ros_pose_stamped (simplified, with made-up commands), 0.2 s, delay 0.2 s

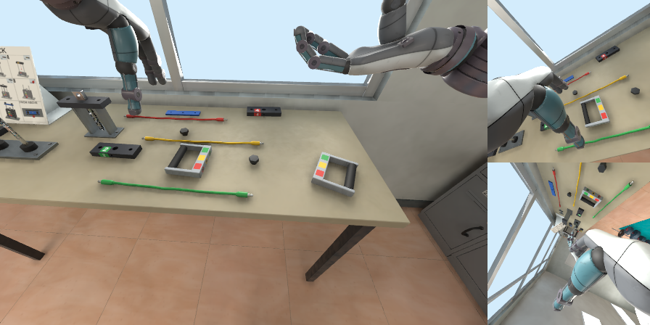R 640 -171 424, 26 68 69, 11 69 -72, 119, tips 21 -14 152, 30 130 154, 6 130 155. L 640 189 282, 0 0 -100, -100 0 0, 119, tips 22 14 152, 30 -130 154, 6 -130 154. Base. Camera 257 -3 440, 71 -2 -71, -3 -100 0
right_pose: {position: {x: 0.6396, y: -0.1714, z: 0.4239}, orientation: {x: -0.383, y: 0.099, z: -0.104, w: 0.913}}
right_gripper: {position: 0.1190}
right_thumb: {thumb_x: 0.0214, thumb_y: -0.0136, thumb_z: 0.1519}
right_index: {index_x: 0.0299, index_y: 0.1296, index_z: 0.1536}
right_middle: {middle_x: 0.0058, middle_y: 0.1303, middle_z: 0.1545}
left_pose: {position: {x: 0.6403, y: 0.1892, z: 0.2823}, orientation: {x: 0.707, y: -0.707, z: 0.000, w: 0.001}}
left_gripper: {position: 0.1190}
left_thumb: {thumb_x: 0.0215, thumb_y: 0.0136, thumb_z: 0.1519}
left_index: {index_x: 0.0299, index_y: -0.1296, index_z: 0.1536}
left_middle: {middle_x: 0.0058, middle_y: -0.1301, middle_z: 0.1545}
base: {forward: 0.0000, left: 0.0000, turn_left: 0.000}

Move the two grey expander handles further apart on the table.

right_pose: {position: {x: 0.7082, y: -0.2197, z: 0.3845}, orientation: {x: -0.226, y: 0.400, z: -0.031, w: 0.888}}
right_thumb: {thumb_x: 0.0212, thumb_y: -0.0135, thumb_z: 0.1519}
right_index: {index_x: 0.0300, index_y: 0.1295, index_z: 0.1536}
right_middle: {middle_x: 0.0057, middle_y: 0.1302, middle_z: 0.1545}
left_pose: {position: {x: 0.6403, y: 0.1892, z: 0.2830}, orientation: {x: 0.707, y: -0.707, z: 0.000, w: 0.000}}
base: {forward: 0.0000, left: 0.0001, turn_left: 0.000}
